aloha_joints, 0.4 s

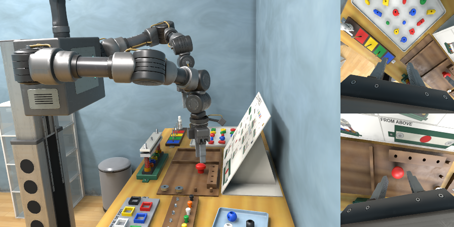R joints 88 2 -109 68 -72 5 -43, 578 -59 63, 0 0 -100, 34 -94 0, 51. L joints 109 38 -115 112 -72 9 12, 493 278 182, 0 0 -100, 50 -87 0, 54. Torso joints 719. Base. Camera 687 -1191 502, -18 96 -23, 98 17 -6
[1.908, 0.665, -2.008, 1.950, -1.264, 0.164, 0.202, 0.49, 1.541, 0.036, -1.897, 1.180, -1.252, 0.094, -0.754, 0.46, 0.719, 0.000, 0.000, 0.000]

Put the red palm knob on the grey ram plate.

[1.908, 0.664, -2.009, 1.949, -1.265, 0.163, 0.198, 0.49, 1.531, 0.036, -1.902, 1.173, -1.244, 0.089, -0.759, 0.46, 0.719, 0.000, 0.000, 0.000]
